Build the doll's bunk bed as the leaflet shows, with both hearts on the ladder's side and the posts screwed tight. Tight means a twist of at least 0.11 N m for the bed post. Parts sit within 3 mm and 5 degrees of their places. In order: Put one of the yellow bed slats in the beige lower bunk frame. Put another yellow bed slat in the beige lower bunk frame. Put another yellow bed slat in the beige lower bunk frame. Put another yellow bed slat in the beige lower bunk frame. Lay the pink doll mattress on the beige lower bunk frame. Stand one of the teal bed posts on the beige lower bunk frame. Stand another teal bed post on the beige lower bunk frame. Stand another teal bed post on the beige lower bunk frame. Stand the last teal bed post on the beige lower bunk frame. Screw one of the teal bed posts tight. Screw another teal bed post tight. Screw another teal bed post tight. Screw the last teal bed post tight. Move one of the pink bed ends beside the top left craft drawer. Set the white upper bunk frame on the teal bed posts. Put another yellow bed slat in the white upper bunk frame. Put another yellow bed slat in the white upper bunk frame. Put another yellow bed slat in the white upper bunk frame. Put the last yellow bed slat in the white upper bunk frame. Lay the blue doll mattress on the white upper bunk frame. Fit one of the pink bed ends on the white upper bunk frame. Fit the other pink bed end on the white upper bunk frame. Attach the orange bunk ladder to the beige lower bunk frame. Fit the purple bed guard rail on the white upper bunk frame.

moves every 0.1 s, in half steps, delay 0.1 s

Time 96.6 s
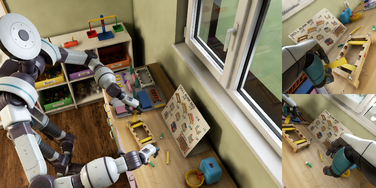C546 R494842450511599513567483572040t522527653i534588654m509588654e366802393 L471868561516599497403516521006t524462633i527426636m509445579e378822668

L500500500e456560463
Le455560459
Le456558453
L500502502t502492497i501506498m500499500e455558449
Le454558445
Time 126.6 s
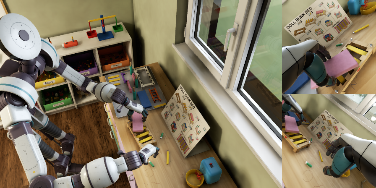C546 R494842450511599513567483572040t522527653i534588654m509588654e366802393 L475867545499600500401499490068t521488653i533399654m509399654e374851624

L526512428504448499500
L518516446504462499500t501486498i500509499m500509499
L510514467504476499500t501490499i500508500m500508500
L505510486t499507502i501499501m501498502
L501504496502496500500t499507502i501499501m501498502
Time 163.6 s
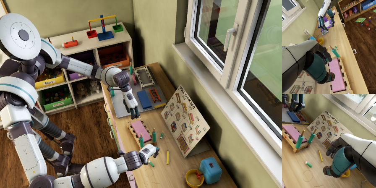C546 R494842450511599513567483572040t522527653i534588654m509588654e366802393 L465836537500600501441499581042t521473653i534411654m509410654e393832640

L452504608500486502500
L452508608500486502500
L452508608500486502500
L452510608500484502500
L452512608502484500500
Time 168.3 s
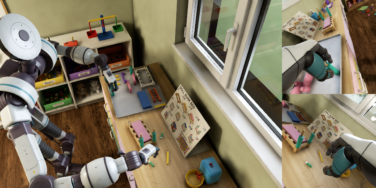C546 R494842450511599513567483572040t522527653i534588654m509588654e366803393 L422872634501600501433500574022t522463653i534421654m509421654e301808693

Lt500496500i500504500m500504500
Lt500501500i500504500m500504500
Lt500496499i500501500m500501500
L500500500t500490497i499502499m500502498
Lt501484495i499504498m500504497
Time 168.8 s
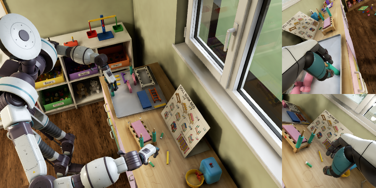C546 R494842450511599513567483572040t522527653i534588654m509588654e366803393 L422872634501600501433500574018t522462654i534424655m509424655e301808693

Li499505498
L503492497i499507498m500507498
L508476490t501488497e511500502
L519462475e528502504
L532456455e548506505
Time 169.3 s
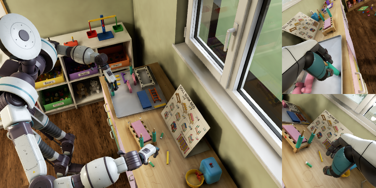C546 R494842450511599513567483572040t522527653i534588654m509588654e366802393 L422869633501600501433500574015t522459653i534424654m509423654e301808694

L545458438500498500500e574506507
L556460427e591502509
L561464421500498500500
L561468421500498500500e590556466
L561470419e585586436
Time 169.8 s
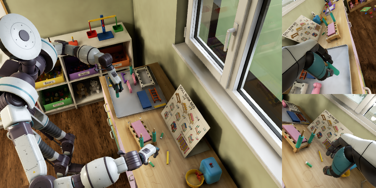C546 R494842450511599513567483572040t522527653i534588654m509588654e366803393 L435859616500600502432499573015t522460653i534424654m509424654e320810695

L566472414498498500500e592584430
L571470411500498500500e605564433
L572478406500496500500
L574480406
L574486406500498500500
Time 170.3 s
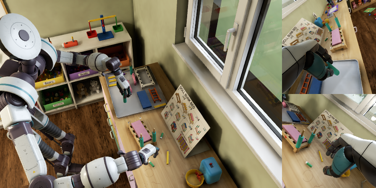C546 R494842450511599513567483572040t522527653i534588654m509588654e366802393 L452853595499600502430498572015t521460653i534424654m509424654e345827679

L574490406500498500500
L573496404
L571500404500496498500
L565504412
L555508423
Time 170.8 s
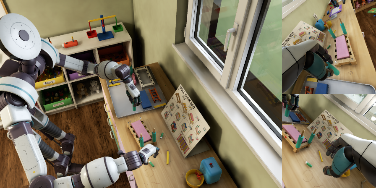C546 R494842450511599513567483572040t522527653i534588654m509588654e366802393 L470852572499600502429498570015t521460653i534424654m509424654e370836658

L542508443
L526508463
L513504485
L503504497
hold
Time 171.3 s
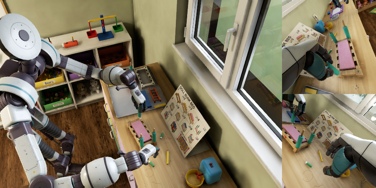C546 R494842450511599513567483572040t522527653i534588654m509588654e366802393 L478854561499600502428498570015t521460653i534424654m509424654e380838646

hold
hold
L499506502497498497500
L499510504494498493500
L499516504e474514502
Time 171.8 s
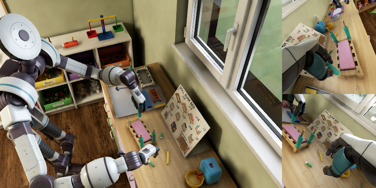C546 R494842449511599513567483572040t522527653i534588654m509588654e366802393 L478855561501600501428500569015t521460653i534424654m509424654e379838646

L499516504497500495500e481512498
L500520500
L500518500
L502514500
L500514500
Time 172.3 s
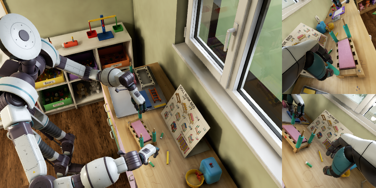C546 R494842450511599513567483572040t522527653i534588654m509588654e366803393 L478859562504600499428504569015t521460653i534424654m509424654e375841647

L498512500t502487496
L498506500
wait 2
L500502500t501494499i500503499m500503499
Lt500500501i500501500m500501500
Lt500501500i500499500m500499500
hold
Lt500500499i500499500m500499500
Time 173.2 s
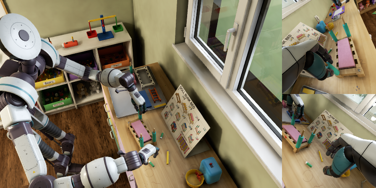C546 R494842450511599513567483572040t522527653i534588654m509588654e366802393 L478860562504600499428504569018t522461654i534423655m509423655e374841647

L500498500t500501500i500499500m500499500
L500484500t500505500i500495500m500495500
L500468500t500510500i499490500m500490500
L500452500t500511500i500489500m500488500
L500444500i500493500m500493500
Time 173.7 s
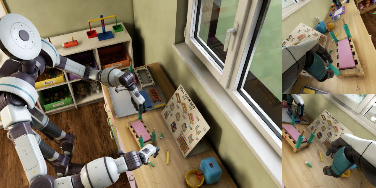C546 R494842450511599513567483572040t522527653i534588654m509588654e366802393 L478858562504600499428504569028t521466653i534418655m509417655e375841647

L502436500
L502436500
L499440504m500501500
L497444513
L496454534500502502500
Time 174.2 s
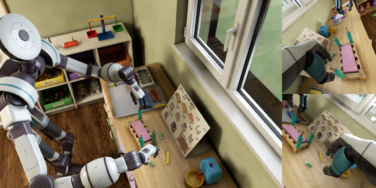C546 R494842450511599513567483572040t522527653i534588654m509588654e366802393 L478843562504600499428504569042t521473653i534411655m509410655e381837648

L493464557
L488480585
L484492603
L483500615500502502500e445478571
L483502615
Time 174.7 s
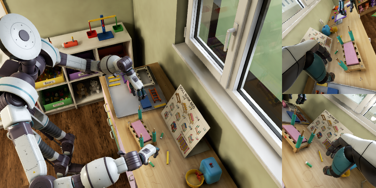C546 R494842450511599513567483572040t522527653i534588654m509588654e366803393 L476835578504600499428503570042t521473653i534411655m509411655e377831659

L483504615500502502500
L483504615
L483504617
L483506617500502502500
L483506617e444468551
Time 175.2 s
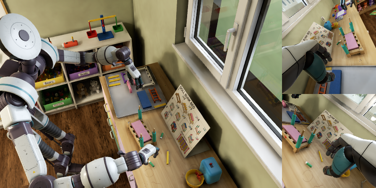C546 R494842450511599513567483572040t522527653i534588654m509588654e366802393 L471835606503600499429503571042t521473653i534411655m509411655e362824676

L483506615502502501500e447470544
L483508615e448470539
L483508615e449468537
L483512615500502502500e452472532
L481514616e458474529
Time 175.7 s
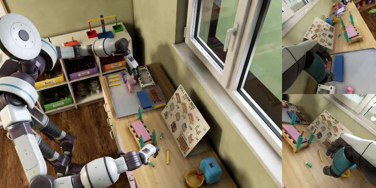C546 R494842450511599513567483572040t522527653i534588654m509588654e366802393 L467837635503600499431503572042t521473653i534411655m509411655e347816687

L480516614502502501500e462478524
L483516615
L482518613502502501500
L482520613
L483522615
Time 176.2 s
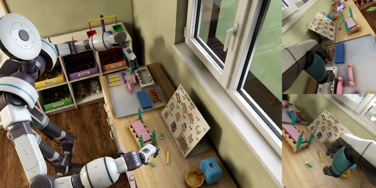C546 R494842450511599513567483572040t522527653i534588654m509588654e366802393 L462840664502600499432502573042t521473653i534411655m509411655e337811693

L485524615503500503500
L486526611503502503500
L486526604
L490530585
L490532562502500501500
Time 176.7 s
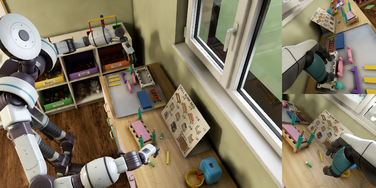C546 R494842450511599513567483572040t522527653i534588654m509588654e366802393 L458846692501600500433501574042t521473653i534411655m509411655e334808695

L496530534
L500522516
L500512502
L500504500
hold
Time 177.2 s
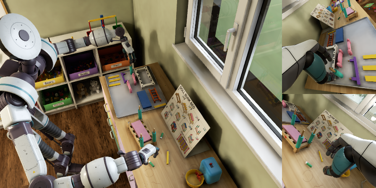C546 R494842450511599513567483572040t522527653i534588654m509588654e366802393 L457852701501600500433500574042t521473653i534411655m509411655e335808695

hold
L502520500
L504542501
L506562501500502502500
L506564501
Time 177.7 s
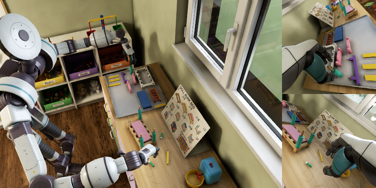C546 R494842450511599513567483572040t522527653i534588654m509588654e366802393 L457857701500600501433500574042t521473653i534411655m509411655e335809694

L506564501
L504554501500500502500
L502536500
L502522500
L502510500
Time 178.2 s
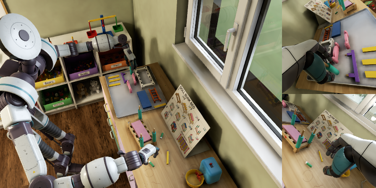C546 R494842450511599513567483572040t522527653i534588654m509588654e366802393 L458870701499600501434499575042t521473653i534411655m509411655e339814691

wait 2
Lt500499500i500502500m500502500
Lt500495500i500505500m500505500
Lm500505500
Lt500496500i500505500m500505500
Lt500496500i500505500m500505500
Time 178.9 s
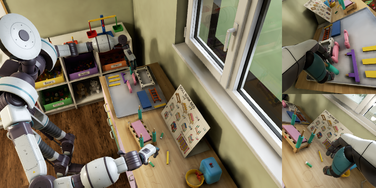C546 R494842450511599513567483572040t522527653i534588654m509588654e366802393 L458871701499600501434499575035t521470653i534415655m509415655e339814691

Li500505500m500505500
Lt500496500i500505500m500505500
Lt500496500i500505500m500505500
Lt500496500i500505500m500505500
Lt500496500i500505500m500505500
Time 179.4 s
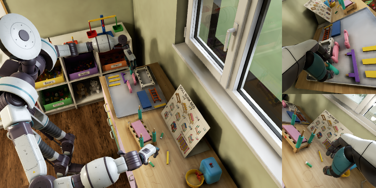C546 R494842450511599513567483572040t522527653i534588654m509588654e366802393 L458871701499600501434499575022t522465653i534422655m509422655e339814691

Lt500499500i500505500m500502500
Li500501500
Lt500493498i499502499m500503498
Lt501488497i499504498m500505497
L500498500t501489497m500505498
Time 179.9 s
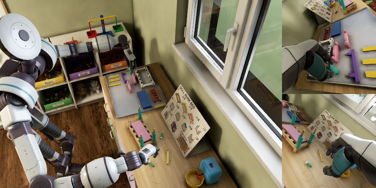C546 R494842450511599513567483572040t522527653i534588654m509588654e366802393 L458871701499600501434499575018t522464653i534425655m509425655e339814691

L500482500i499505498
L500464498
L500446490m499506498
L499438478
L500436457
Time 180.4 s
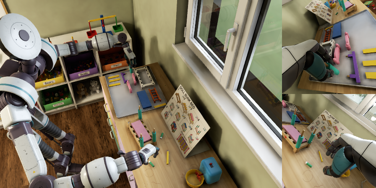C546 R494842450511599513567483572040t522527653i534588654m509588654e366802393 L458865700499600501434498575016t522462653i534426654m509426655e338812692

L499442435
L499458410500498500500
L499470395t501488498i499506499
L497486385498498500500t501487497
L498492383t501486496i499507498m500506497
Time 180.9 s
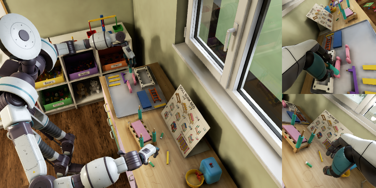C546 R494842450511599513567483572040t522527653i534588654m509588654e366802393 L458853683499600502433498574016t522462653i533426654m509426655e334811693

L498496381m500507497
L500496381498498499500
L500498381
L500496381
L498494381e521530474
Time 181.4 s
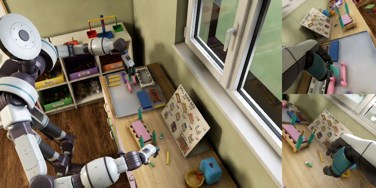C546 R494842450511599513567483572040t522527653i534588654m509588654e366802393 L458852653499600501432498573015t522462653i534426655m509426654e335816690

L498498381500498500500e523534470
L500498381e529534468
L500496381e535534465
L498496381
L498496381498498499500
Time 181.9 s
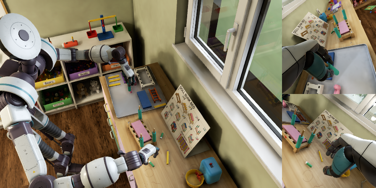C546 R494842450510599513567483572040t522527653i534588654m509588654e366802393 L458851624498600502431497572015t522462653i534426655m509426654e342824683

L498496381
L500496381
L500496381500498500500e550544436
L500498381e549546430
L497498379e548544427
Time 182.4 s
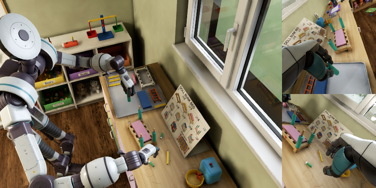C546 R494842450511599513567483572040t522527653i534588654m509588654e366802393 L458850594499600502430498571015t522462653i534426655m509426654e353833671

L497496379
L497500379498498500500
L498504383
L498512398
L498518416500500498500
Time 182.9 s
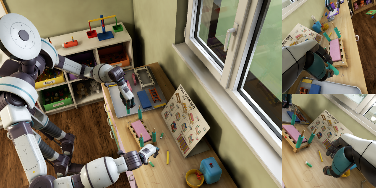C546 R494842450511599513567483572040t522527653i534588654m509588654e366802393 L457851564498600501429497570015t522462653i534426655m509426654e366842651

L497518445
L497514470
L500508490
hold
hold
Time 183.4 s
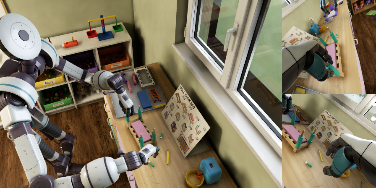C546 R494842450511599513567483572040t522527653i534588654m509588654e366802393 L457855551499600502429498570015t522462653i534426655m509426654e368846643

hold
L500506500495500497500
L502512501493498496500
L500516502
L502516501498500499500
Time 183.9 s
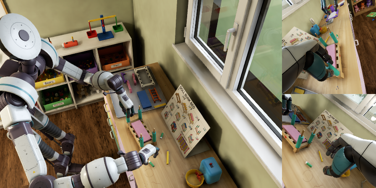C546 R494842450511599513567483572040t522527653i534588654m509588654e366802393 L458856551501600498428501570015t522462653i534426655m509426654e366847643

L500518500
L500518500
L500512500
L500508500
hold
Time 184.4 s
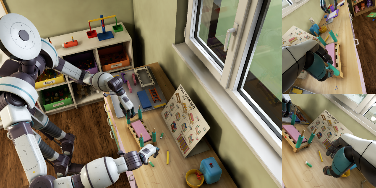C546 R494842450511599513567483572040t522527653i534588654m509588654e366802393 L458860551501600498428502570015t522462653i534426655m509426654e364848644

hold
hold
R477500516498476500500t500498500i500502500m500502500 Lt500493499i499504499m500503499
R453502534497450503500 Lt500499500i500500501m500500501
R436502551495428503500 L500502500t500501500i500499500m500499500
R432504560493416504500 L500502500
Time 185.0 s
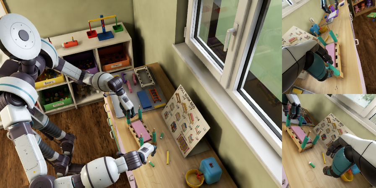C546 R489842453508599513555484582043t521526653i534589654m509590654e367803393 L458860551501600498428502570016t522462653i534425655m509426655e364848643

R436504569492408502500 L500500500502500501500t500501499i500499499m500499499
R446506575490404502500 L500498498507496502500t500501500i500499500m500499500
R464506581490404502500 L501498498505482503500t500505500i500494500m500495500
R482506587490404502500 L500498498502462501500t500508501i500489500m500488500
R500508593490404500500e617484599 L498502500500436502500i500491500e468540438
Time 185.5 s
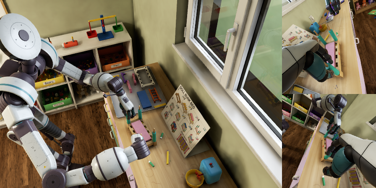C546 R475843469499600509483491598044t521526653i534590654m509590654e381804404 L458860551500600501425499567021t522465653i534423655m509423655e365848642

R515506597491404498500e622462602 L500500500502416500500t500504500m500494500
R527510596491408496500e622430596 L500500498502406500500t500501500
R534516589493416496500e613410592 L500498498501404498500t500499500
R531528569493434496500e587418578 L499498496501404498500
R522540548495454497500e557452564 L500498498504408499500
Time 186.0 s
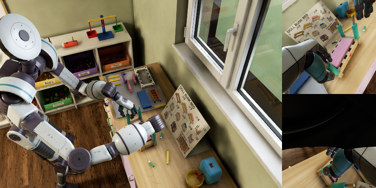C546 R478846491498600502418497558044t521526653i534590654m509590654e409793427 L457860551498600500400498505037t522471653i534414655m509413655e358859621

R510552524498476499500e527492543 L499500496504422501500
R504554509500490498500e506514525 L499500496506442501500
R502544500e498516511 L500498498506468499500
R499530502 L500500500504488499500
R499514502
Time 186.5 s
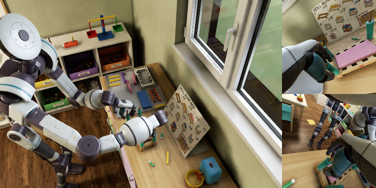C546 R481858497499600500408499538044t521526653i534590654m509590654e416789437 L457860550499600500414500449036t522470653i534414655m509413655e357862599

hold
L500500500
hold
hold
hold
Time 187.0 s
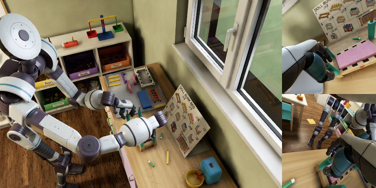C546 R481859497499600500408499539044t521526653i534590654m509590654e416790437 L457860551499600501414500448036t522470653i534414655m509413655e358862599

R501500498t500503500i500499500m500498500 Lt500498500i500503500m500502500
R501502496499500502500t500507500i500496500m500495500 Lt500494500i500506500m500505500
Rt500510500i500492500m500492500 L500500500498500500500m500508500
Rt500511500i500490500m500490500 Lt500495500i500506500m500505500
Rt500505500i500490500m500493500 Lt500495500i500506500m500505500
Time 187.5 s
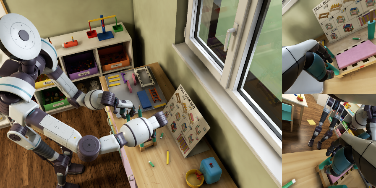C546 R481860497498600499408498539031t522533653i534584654m509584654e416790438 L457860551499600501414500448025t522465653i534419655m509419655e358862599

Rt500504500i500496500m500495500 Lt500495500m500504500
Rt500500499m500499500 Lt500496499i499503499m500503499
Rt500508498i499499499m500497499 Lt500491497i499504498m500504498
Rt501517495i499494498m500494497 Lt501489496i499505498m500505497
Rt502526491i498489496m499489495
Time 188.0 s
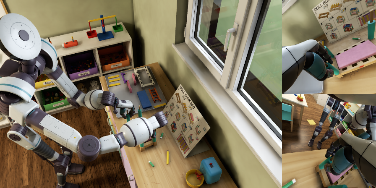C546 R481860497498600499408498539018t522539653i533577654m509578654e416790438 L457860551499600500414499448017t522461653i534424654m509423654e357862599

R500498500t503527490i498488496m499488494 Lt501486496i499506498m500506498
R500498500500502500500i498488496m499487495 L500498500500502500500t502483495i499507498m499508497
R500498500500518500500t502524491m500488495 L500500498500518500500t502482495i499508498
R500498500500538500500 L500500500500538500500i499509498m499509497
R498500499500564500500t502523492i499489497m500489496 L500500500500564500500
R498498500501584498500t502521493i499490497m499490496e450518428 L500500502500582500500t501485495i498507497m500508497e500484609
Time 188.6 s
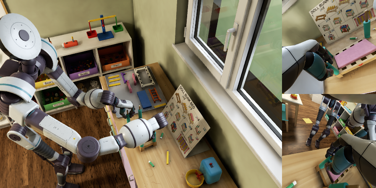C546 R482860497498600499413498549014t522542652i533576653m509577653e415791436 L457860551499600501409499459014t522459653i534425654m508424654e357862603

R498500499502594500500t502520493 L500500502498594499500t501487496i498505498m500506498
R498498499502596500500t501518494i498492498m499492497 L500500502496596499500t500489497i499504498m501505498
R496500501502596500500t501517495i498493498e428516415 L500500500496596501500t500490497i499504499
R498498500501596498500t501516495m500493497 L500500502496596501500
R498498500503594497500t501515495i499494498m500494498 L502500501496594501500t500490497m500505498
